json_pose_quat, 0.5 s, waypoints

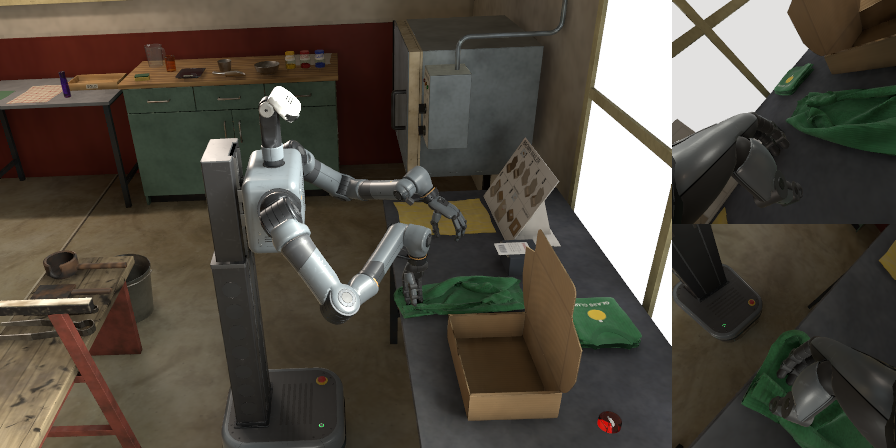R 465 -164 32, 5 -56 -83, -8 82 -56, 29, tips 17 24 123, 26 70 125, 6 70 125, -14 68 121. L 611 67 133, 8 -4 -100, -89 46 -9, 52, tips 17 -12 124, 27 -81 125, 6 -81 125, -16 -81 121. Base. Camera 246 -1768 1210, -1 88 -48, 100 -2 -4
{"right": {"position": [0.465, -0.164, 0.032], "rotation": [0.011, -0.046, 0.955, -0.292], "gripper": 0.029, "thumb": [0.017, 0.024, 0.123], "index": [0.026, 0.070, 0.125], "middle": [0.006, 0.070, 0.125], "ring": [-0.014, 0.068, 0.121]}, "left": {"position": [0.611, 0.067, 0.133], "rotation": [0.024, -0.520, 0.853, -0.038], "gripper": 0.052, "thumb": [0.017, -0.012, 0.124], "index": [0.027, -0.081, 0.125], "middle": [0.006, -0.081, 0.125], "ring": [-0.016, -0.081, 0.121]}, "base": [0.000, 0.000, 0.000]}

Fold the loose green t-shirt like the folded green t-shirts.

{"right": {"position": [0.466, -0.162, 0.037], "gripper": 0.033, "thumb": [0.017, 0.022, 0.123], "index": [0.026, 0.072, 0.125], "middle": [0.006, 0.072, 0.125], "ring": [-0.015, 0.072, 0.121]}, "left": {"thumb": [0.017, -0.013, 0.124], "index": [0.027, -0.080, 0.125]}}
